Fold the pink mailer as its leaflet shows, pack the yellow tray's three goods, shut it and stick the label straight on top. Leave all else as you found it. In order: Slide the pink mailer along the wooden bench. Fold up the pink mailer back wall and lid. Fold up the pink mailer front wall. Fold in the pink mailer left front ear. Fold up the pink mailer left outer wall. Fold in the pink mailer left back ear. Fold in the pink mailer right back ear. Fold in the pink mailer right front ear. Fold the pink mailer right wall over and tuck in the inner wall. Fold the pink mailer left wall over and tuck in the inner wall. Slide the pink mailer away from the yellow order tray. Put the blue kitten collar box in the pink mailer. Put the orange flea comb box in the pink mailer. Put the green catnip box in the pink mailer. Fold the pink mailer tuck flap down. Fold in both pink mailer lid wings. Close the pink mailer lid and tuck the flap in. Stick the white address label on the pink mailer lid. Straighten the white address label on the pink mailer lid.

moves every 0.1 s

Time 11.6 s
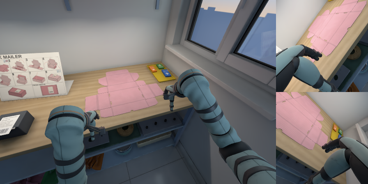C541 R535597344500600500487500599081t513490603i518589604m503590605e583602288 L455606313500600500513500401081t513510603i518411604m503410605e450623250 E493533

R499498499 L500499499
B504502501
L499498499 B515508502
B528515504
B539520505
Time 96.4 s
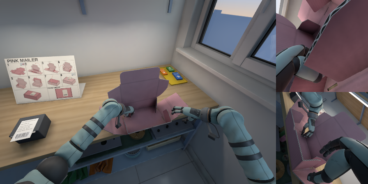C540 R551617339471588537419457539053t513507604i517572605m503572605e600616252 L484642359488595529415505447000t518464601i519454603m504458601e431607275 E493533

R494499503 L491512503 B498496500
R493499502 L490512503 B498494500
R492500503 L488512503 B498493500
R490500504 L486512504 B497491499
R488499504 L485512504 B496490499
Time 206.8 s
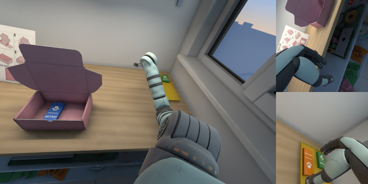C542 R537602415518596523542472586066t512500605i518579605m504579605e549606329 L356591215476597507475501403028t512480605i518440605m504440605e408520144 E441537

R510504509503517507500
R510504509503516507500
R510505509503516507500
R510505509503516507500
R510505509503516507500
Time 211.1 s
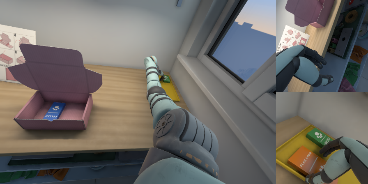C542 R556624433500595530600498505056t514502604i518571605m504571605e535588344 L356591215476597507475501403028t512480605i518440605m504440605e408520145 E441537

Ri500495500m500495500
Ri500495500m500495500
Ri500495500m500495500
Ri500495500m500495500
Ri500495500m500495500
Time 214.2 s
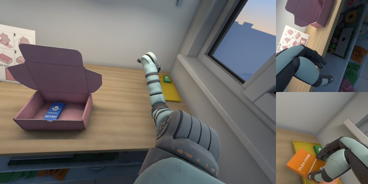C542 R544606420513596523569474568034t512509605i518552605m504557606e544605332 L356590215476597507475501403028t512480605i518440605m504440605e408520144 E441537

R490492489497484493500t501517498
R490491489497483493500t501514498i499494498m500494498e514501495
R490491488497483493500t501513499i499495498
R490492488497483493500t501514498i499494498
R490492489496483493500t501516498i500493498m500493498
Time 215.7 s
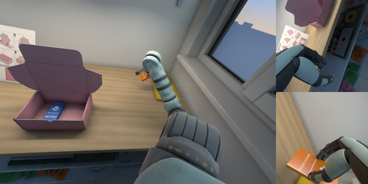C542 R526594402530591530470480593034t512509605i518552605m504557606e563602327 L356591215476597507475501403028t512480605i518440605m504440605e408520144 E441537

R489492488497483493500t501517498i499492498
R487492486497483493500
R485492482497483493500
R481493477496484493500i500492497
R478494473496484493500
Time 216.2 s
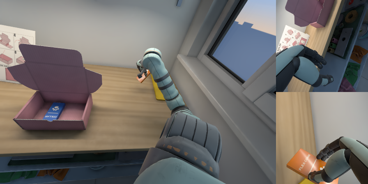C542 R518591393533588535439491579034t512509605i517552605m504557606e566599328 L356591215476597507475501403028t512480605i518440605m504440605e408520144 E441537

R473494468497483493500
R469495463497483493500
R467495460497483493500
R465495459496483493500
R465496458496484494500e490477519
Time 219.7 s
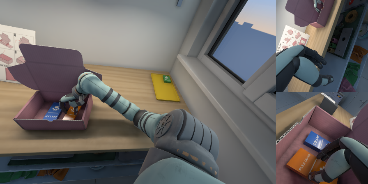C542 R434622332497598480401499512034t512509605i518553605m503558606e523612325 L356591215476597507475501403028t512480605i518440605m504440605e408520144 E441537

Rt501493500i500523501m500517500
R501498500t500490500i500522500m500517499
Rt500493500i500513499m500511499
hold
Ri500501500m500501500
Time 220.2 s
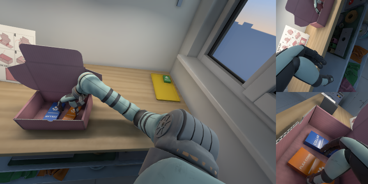C542 R434622332497598480401499512064t513501605i518577605m503577605e523612325 L356591215476597507475501403028t512480605i518440605m504440605e408520144 E441537

hold
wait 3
R501495500501500500500
R501476498507500500500
R501456497514500499500e488482517
R502450496518500499500e485476520
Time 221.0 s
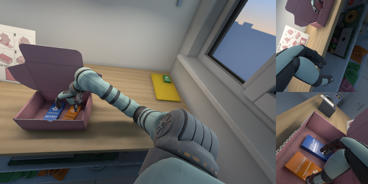C542 R434612332497600491401498511063t513501605i518577605m503577605e521608329 L356590215476597507475501403028t512480605i518440605m504440605e408520144 E441537

R507453496518501498500e489473522
R522466497515503497500e504478519
R538480499512505497500e522484516
R549490500510506496500e535486514
R553495500509507496500e541484513
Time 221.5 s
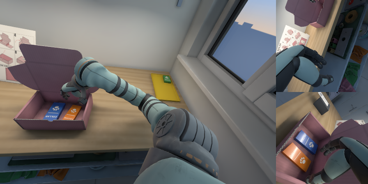C542 R449597332502598519402499518063t513501605i518577605m503577605e528597339 L356591215476597507475501403028t512480605i518440605m504440605e408520144 E441537

R553496504507509496500e544483510
R551496510504509495500t500497500i500503500m500503500e544483506
R547496518500510495500t500492500i500509500m500508500e544485500
R544496525497512496500t500487498i500513498m500514499e543489495
R542496532495513497500t500484495i500515495m500517496e539493491
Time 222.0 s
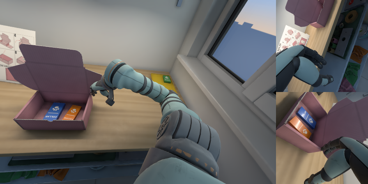C542 R475595340513596523407504536079t513494604i518586605m503585605e552589341 L356591215476597507475501403028t512480605i518440605m504440605e408520144 E441537

R541497537493513497500i500510495m500512496e534497490
R540497539494514497500e528499489
R540498540496515498500i500505497e523501488
R540498539499515498500i500504497e519502489
R541499538501516497500e515503490
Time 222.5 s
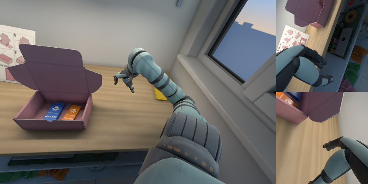C542 R497594360520597510419511558081t513483600i518593603m503596601e567589334 L356590215476597507475501403028t512480605i518440605m504440605e408520144 E441537

R540499538502517497500e511504491
R541499539503517498500i500503498e508506491
R541500538503516498500i500503498e505507492
R541500538504516497500i500503498e501507495
R541501538504516497500i500503498e498507496
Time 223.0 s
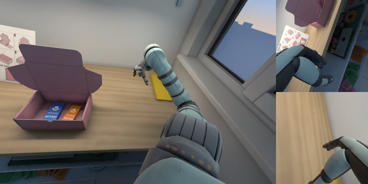C542 R516594379526596508439510578081t513482600i517593603m503596601e571592330 L356591215476597507475501403028t512480605i518440605m504440605e408520144 E441537

R541502538504516498500i500503498e496506498
R541504537504515498500i500503498e495505500
R541507537503514497500i500503498e495504501
R540509537503513497500i500503498
R540511536503512498500i501504498
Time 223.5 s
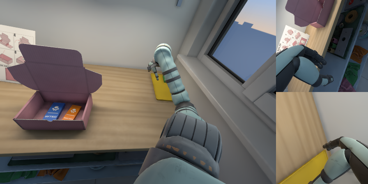C542 R537596400532595505463508593081t513482600i517593603m503596601e569594330 L356590215476597507475501403028t512480605i518440605m504440605e408520144 E441537

R540514535503512498500
R540516536503511498500
R540516536503511498500
R540516535503511498500i500503498
R539517535504510498500i500503498
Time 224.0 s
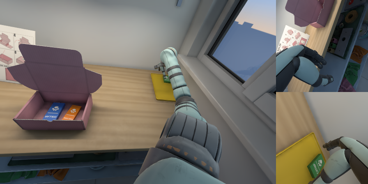C542 R560605423535594500486505599081t513482600i518593603m503596601e568588334 L356591215476597507475501403028t512480605i518440605m504440605e407520144 E441537

R539517536504510498500i500503498
R538516535503510498500i500503498
R536514532503509498500i500503498
R525509519502506498500i500503498
R511502505i500503498
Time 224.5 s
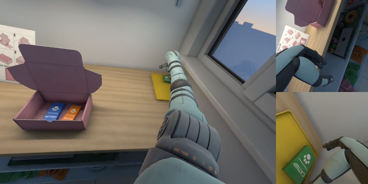C542 R577613440537593498503501600081t513482600i518593603m503596601e558573344 L356591215476597507475501403028t512480605i518440605m504440605e407520144 E441537

R504500499i500503498
R503499498501500500500i500503498
Ri500503498
R500500498t500502501i500502499m500498501
R500508497501500502500
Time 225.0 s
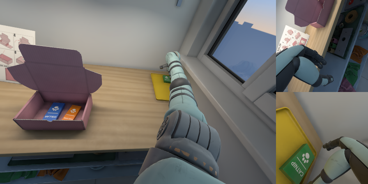C542 R578613440537593499503500600081t513482600i518592603m503596601e558573345 L356590215476597507475501403028t512480605i518440605m504440605e407520144 E441537

R500518496502500505500
R500521496502500505500
R500518497501500503500
R500515498
R500511498500500501500
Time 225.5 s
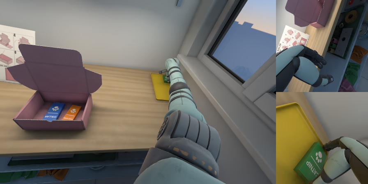C542 R578624439531595500503499600081t513484601i517592603m503595602e558578343 L356590215476597507475501403028t512480605i518440605m504440605e407520144 E441537

R500505498
hold
Ri500502498
Rt500502501i501500500m500499501
Rt500506503i500497502m500496503
Rm500495503
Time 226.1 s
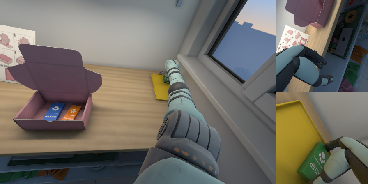C542 R578626439531595500503499600081t512486602i518591603m503594603e558578343 L356590215476597507475501403028t512480605i518440605m504440605e407520144 E441537

Rt500506503m500495502
Rt500505502i500501500m500494501
Rt501500500m500495500
Rm500495500
R500499499t500504501i500497501m500499500
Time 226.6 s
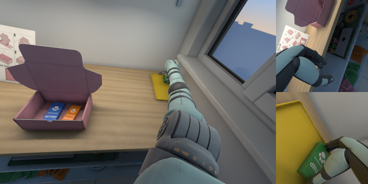C542 R578626439531595500503499600081t513488603i518591603m503587605e558578343 L356591215476597507475501403028t512480605i518440605m504440605e408520144 E441537

Rt500512503i500493502m500499500
Rt500518504i500490503m500497501
Rt501518504m500496501
Rt501517504i500491503m500493501
R501499499
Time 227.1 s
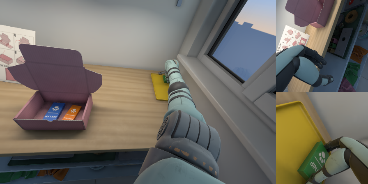C542 R578626440531595500503499600081t512491603i518590604m503588606e558578344 L356591215476597507475501403028t512480605i518440605m504440605e408520144 E441537

R501496499t502516504
R501491499
R500480498
R497471496501499500500
R488470487500496500500t500511502i500492502m500496500
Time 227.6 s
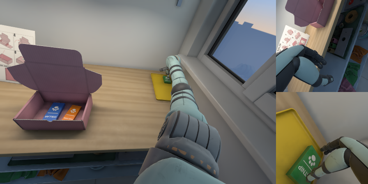C542 R577617438531595501502498600061t513507607i518580607m503581606e561578342 L356590215476597507475501403028t512480605i518440605m504440605e408520144 E441537

R477473477499494500500
R475480474499493501500t499489497i500504498m500498499
R480487478499494501500t500489497i500505498m500496499
R489493488i500506498
Rt500499499i500504498m500495500
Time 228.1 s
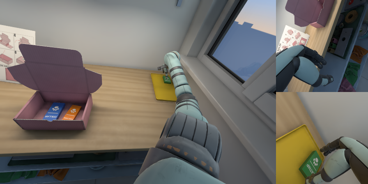C542 R567609429530595503493499600065t513500605i517579607m503576605e569586335 L356591215476597507475501403028t512480605i518440605m504440605e407520144 E441537

R500499499t500503499i500504498m500495500
Rt500505500i500504498m500495500
Rt500505500i500508498m500495500
Rt500506500m500495500
Rm500495500
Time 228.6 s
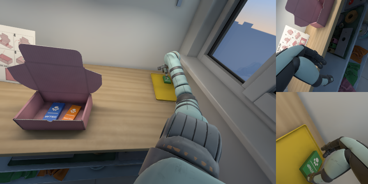C542 R567610429530595502493500600058t513506604i517585606m503569605e569586335 L356591215476597507475501403028t512480605i518440605m504440605e407520144 E441537

Rt500505500m500495500
Rt500505500m500495500
Rm500495500
Rt500504500m500495500
Rt500503500m500495500
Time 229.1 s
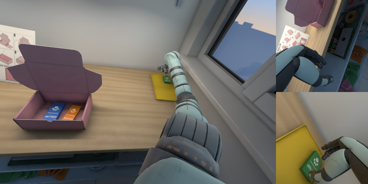C542 R567610429530595502493500600049t513512604i517587605m504561605e569586335 L356591215476597507475501403028t512480605i518440605m504440605e407520144 E441537

Rt500503500m500495500
Rt500503500m500495500
Rt500503500m500495500
Rt499503500m500495500
Rt499503500m500495500
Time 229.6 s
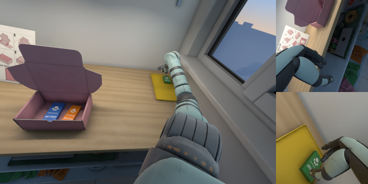C542 R567610429530595502493500600042t513516604i517587605m504554605e569586335 L356591215476597507475501403028t512480605i518440605m504440605e407520144 E441537

Rt500503500m500495500
Rt500503500m500495500
Rt500503500m500495500
Rt500503500m500495500
Rt500503500m500495500
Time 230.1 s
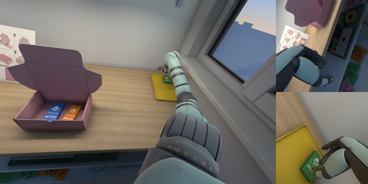C542 R567610429530595502493500600034t513520605i517587605m504547605e569586335 L356591215476597507475501403028t512480605i518440605m504440605e407520144 E441537

Rt500503500m500495500
Rt500503500m500496500
Rt500504500
Rt500504500
hold
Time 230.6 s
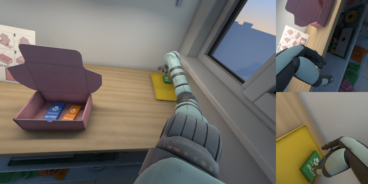C542 R567610429530595502493500600027t513525605i517587605m504542606e569586335 L356591215476597507475501403028t512480605i518440605m504440605e407520144 E441537

Rt500503500
Rt500504500
hold
Rt500504500
Rt500504500
Rt500504500
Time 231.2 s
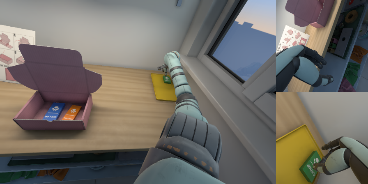C542 R567610429530595502493500600022t513530605i517587605m504542605e569586335 L356591215476597507475501403028t512480605i518440605m504440605e407520144 E441537

Rt500504500
Rt500504500
Rt499504500
Rt500502499i500499500m500499499
Rt500507497i500494502m500497499
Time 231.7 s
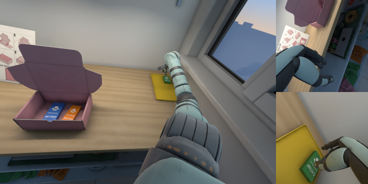C542 R567610429530595502493500600017t513535605i517587605m504542606e569586335 L356591215476597507475501403028t512480605i518440605m504440605e407520144 E441537

Rt500502500i500497500m500499500
Ri500496500
hold
Ri500497500
Ri500496500
hold
Ri500497500
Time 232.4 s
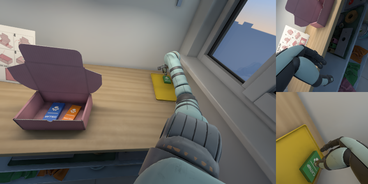C542 R567610429530595502493500600010t513537605i517577606m503542606e569586335 L356591215476597507475501403028t512480605i518440605m504440605e407520144 E441537

Ri500497500
Ri500497500
Ri500497500
Ri500497500
Ri501497500
Ri501496500
hold
Ri500496500
Ri500496500
Ri500496500
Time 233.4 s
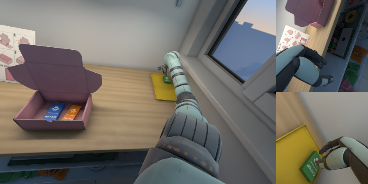C542 R567610429530595502493500600006t513537605i518569606m503542606e569586335 L356591215476597507475501403028t512480605i518440605m504440605e407520144 E441537

Ri500496500
Rt499497500i500499500m500501500
Rt499485502i500507501m500508502
Rt499472502i500518500m499526503
Rt500460499i500520499m500536502
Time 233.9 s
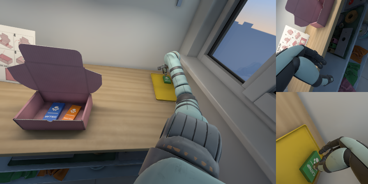C542 R567610429530595502493500600015t512530606i518569606m503546607e569586335 L356591215476597507475501403028t512480605i518440605m504440605e407520144 E441537

Rt501468498m500535499
Rt501476496
Rt500488497i500504499
Rm500508498
hold
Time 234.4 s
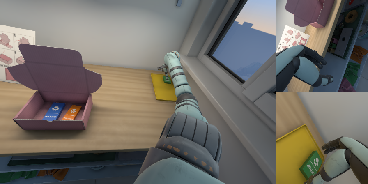C542 R567610429530595502493500600081t513490603i518589604m503586607e569586335 L356591215476597507475501403028t512480605i518440605m504440605e407520144 E441537

hold
R502498500503507503500t500505501i500499500m500500499
R505499501506514505500t500507501i500495501m500496499
R506500502507517506500t500506501
R505500502507517506500i500495501m500495500
